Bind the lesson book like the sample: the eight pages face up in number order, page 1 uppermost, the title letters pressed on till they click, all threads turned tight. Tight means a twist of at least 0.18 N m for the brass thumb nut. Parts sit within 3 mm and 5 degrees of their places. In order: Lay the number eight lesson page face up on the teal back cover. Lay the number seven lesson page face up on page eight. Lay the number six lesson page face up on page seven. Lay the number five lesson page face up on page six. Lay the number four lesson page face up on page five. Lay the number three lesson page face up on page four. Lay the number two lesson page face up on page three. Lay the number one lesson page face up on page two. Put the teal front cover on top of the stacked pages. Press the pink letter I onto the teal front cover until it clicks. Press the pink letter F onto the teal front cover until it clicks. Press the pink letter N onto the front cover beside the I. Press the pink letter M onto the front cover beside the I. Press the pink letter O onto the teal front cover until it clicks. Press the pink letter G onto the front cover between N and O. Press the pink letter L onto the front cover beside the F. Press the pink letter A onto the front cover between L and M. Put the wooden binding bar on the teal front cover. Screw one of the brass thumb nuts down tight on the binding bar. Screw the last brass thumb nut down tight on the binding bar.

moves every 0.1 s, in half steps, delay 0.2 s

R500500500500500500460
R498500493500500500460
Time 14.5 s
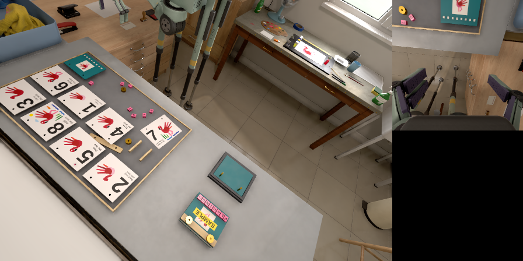C553 R436638496500600500415500552120e442611580

R497500484500500500460
R497500484500500500460
R498500493500500500460
R500500500500500500460
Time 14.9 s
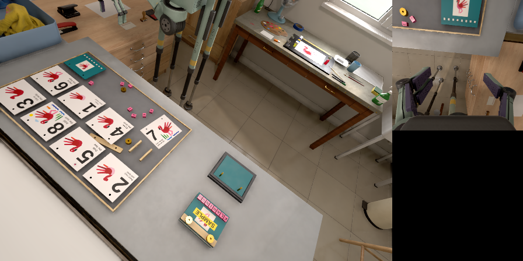C553 R436638494500600500415500552098e441611578

R500500500500500500460
R500500500500500500460
R500500500500500500460
R500500500500500500460
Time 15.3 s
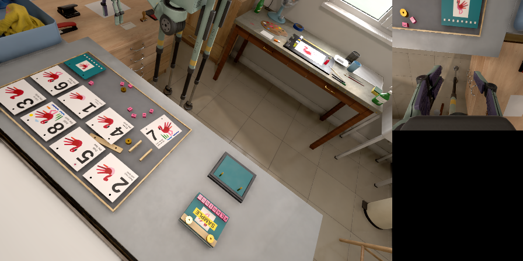C553 R436638494500600500415500552061e441611577

hold
hold
hold
hold
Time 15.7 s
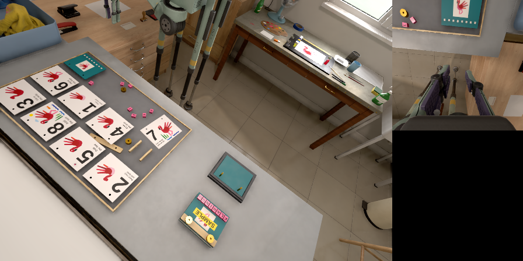C553 R436638494500600500415500552025e441611577

B500502499
B499508498
B497516496
B495524493
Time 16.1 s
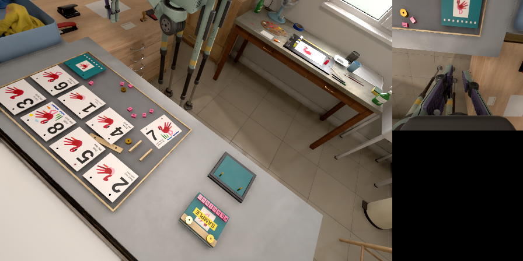C553 R436638494500600500415500552021e442611577

B494530491
B494535490
B494538490
B493540489
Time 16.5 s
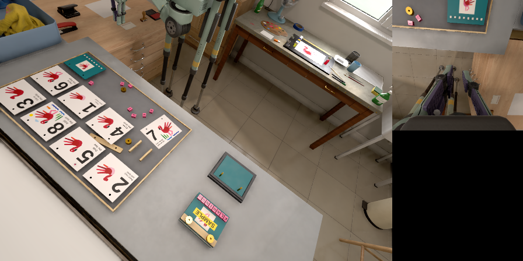C553 R446638492500600500416500554021e453611575

B493540488
B493537489
B494533491
B495528492
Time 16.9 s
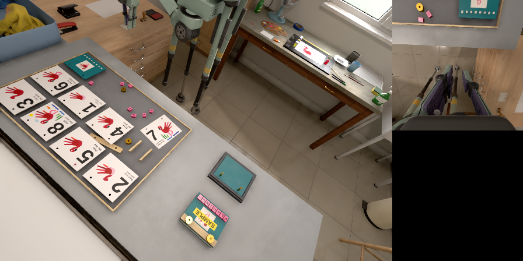C553 R459638488500600500418500557021e469611572

B496522494
B498513496
B499505498
hold
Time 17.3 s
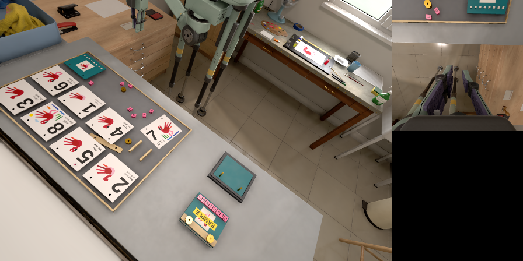C553 R467638486500600500419500558021e478611569

hold
hold
hold
hold
R494502492497498501500
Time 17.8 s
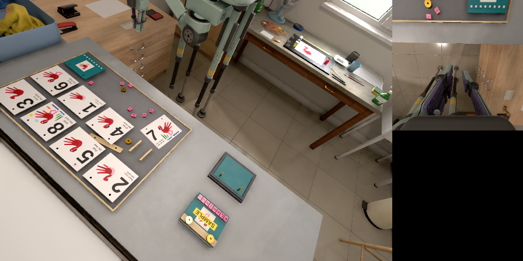C553 R466638486500600500419500559021e478611569

R483506475494490504500e491500488
R466512448489480507500e482500479
R448518420483470511500e474500465
R431524395479458518500e467504456
R418526373475448527500e462506446
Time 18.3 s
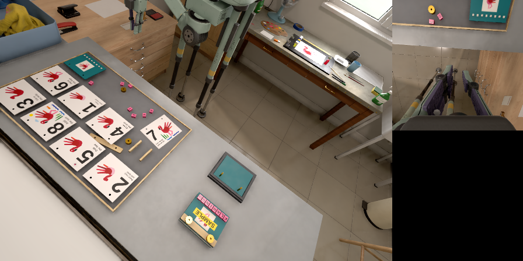C553 R461640479497600494414500550021e474611565

R408526357475440536500e461506437
R405526348478436543500e461508431
R406526340479430552500e463508425
R414522340484428558500e467508425
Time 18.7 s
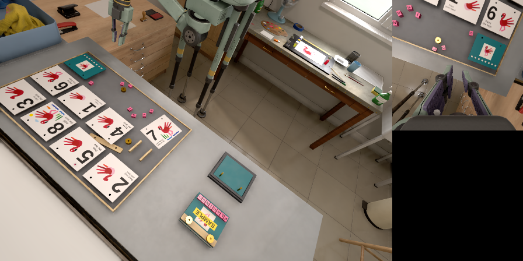C553 R441646449481594473402483510021e466612551

R427516351489430562500e474506429
R439512360493432563500e478506431
R456508378496440558500e483506439
R470506398498448552500e488506449
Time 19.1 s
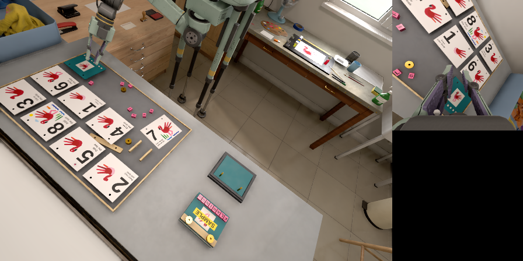C553 R426650420465582455419449470021e460613535

R482504419499458544500e492504457
R490502444499472532500e495502471
R496500469500484519500
R498498489
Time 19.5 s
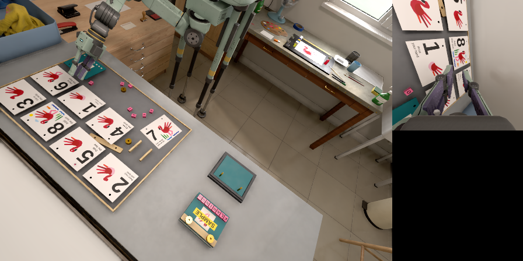C553 R421651401457569442454428448021e457614526

R499498497499498502500
hold
hold
R496520492e490526492
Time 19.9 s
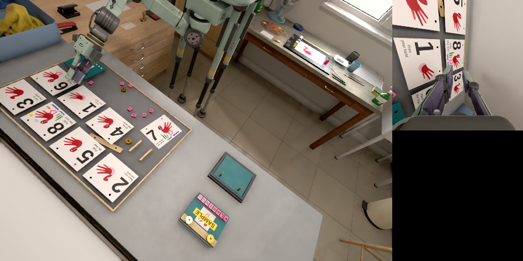C553 R420651398457567440461426446021e457614525

R491544482e481552483
R483570471
R480582465
R481582464
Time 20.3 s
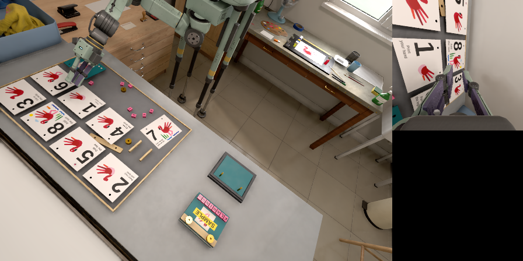C553 R419657396457567440461426446021e454622522

R482574466
R482560472e495532473
R486546480e497520478
R491522488
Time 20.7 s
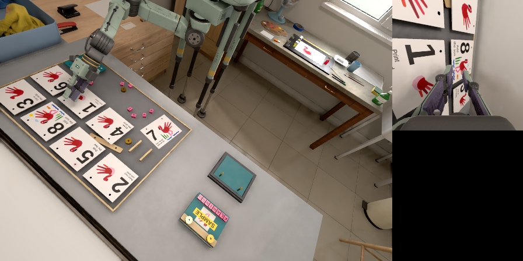C553 R415673388457567440461426446021e452631515

hold
R500500500
hold
hold
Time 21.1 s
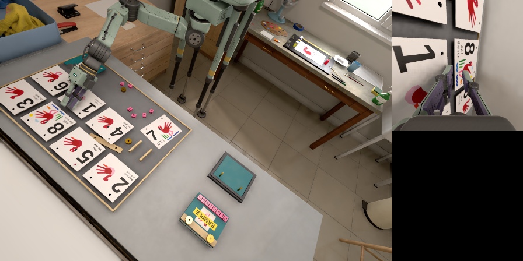C553 R413678386457567440461426446021e452633513

R494508492
R490516486
R488522481
R487520483500502500500
R487520483
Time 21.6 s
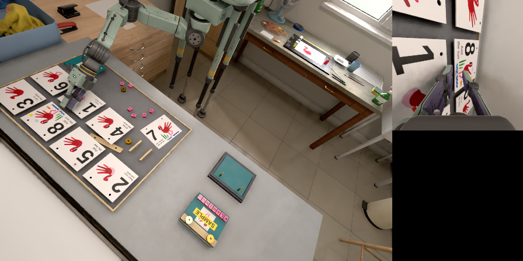C553 R412680385457567440461426446021e452635510

R488520481
R490514486
R494506492
hold
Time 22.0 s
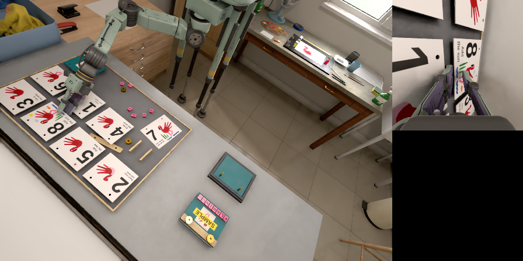C553 R409684381456567440460426446021e452638506

hold
R500500500500500500479
hold
hold
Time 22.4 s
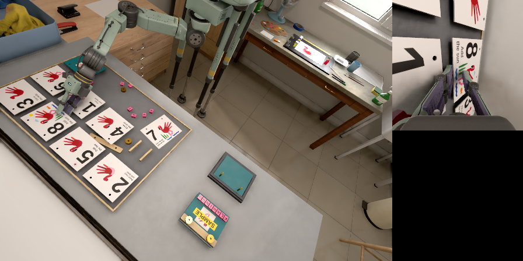C553 R408684380456567440460426446021e452638506

hold
hold
hold
hold
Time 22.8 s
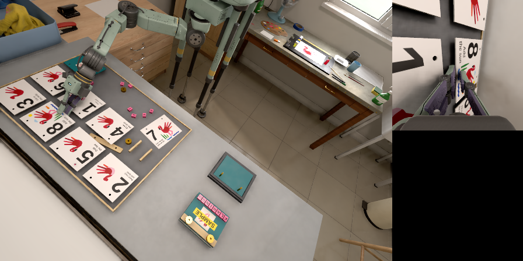C553 R408684380456567440460426446009e452638506

hold
hold
hold
R500478500500500500500
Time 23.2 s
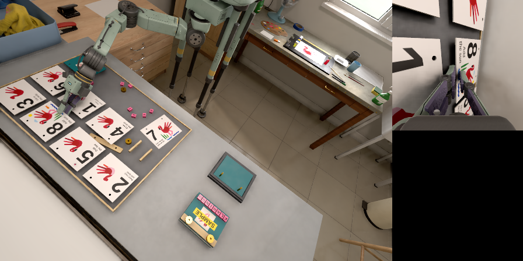C553 R408684380456566440461425447008e452638506

R501448498499500502500e504470501
R503418499497500503500e505456504
R511404498495500502500e506454506
R541414491494500504500e507456509
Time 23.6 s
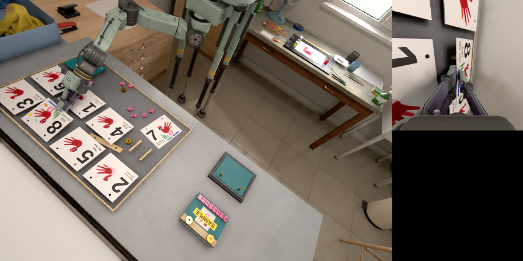C553 R409672380454564438462423449003e452633507

R577440487494500504500e507464498
R598470480494500504500e506474494
R607488479e506482483
R609498479497500503500e506488477
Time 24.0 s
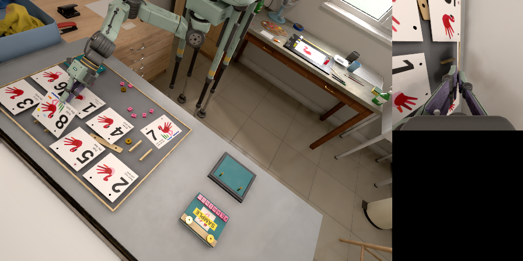C553 R422661377453560436464420451002e454625507

R614498477497500503500e507490468
R612498478497500503500e509490463
R610498477497500501500e511488457
R610498477497500501500e513490452
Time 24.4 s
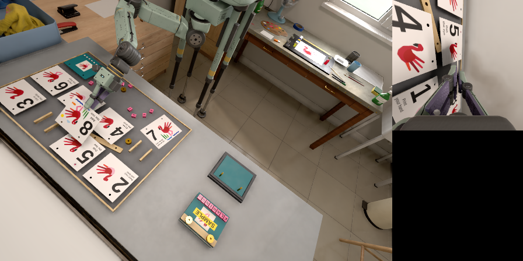C553 R445660373451558435466418453002e455623501

R612498478497500503500e518488443
R611498480497500503500e521490440
R609498479495500502500e525492437
R610498477e528492432
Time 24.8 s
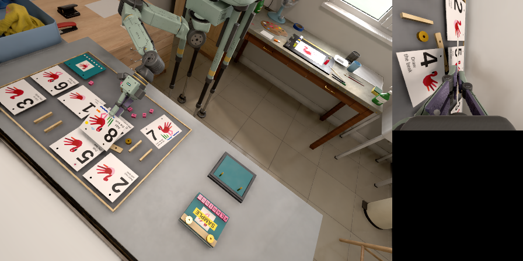C553 R468660368450555433468417455002e459621490

R612500478497500501500e534492427
R612498478497500503500e539492425
R609498479497500503500e546494423
R609498479497500503500e553494423
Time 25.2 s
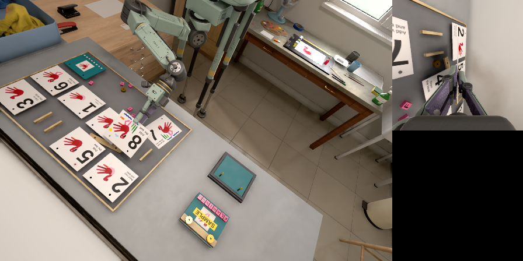C553 R494659362449552432469415458002e465619475

R611500480497500503500e559494423
R609498479e563498425
R609496479496500501500e568500427
R609498479495500502500e573502430
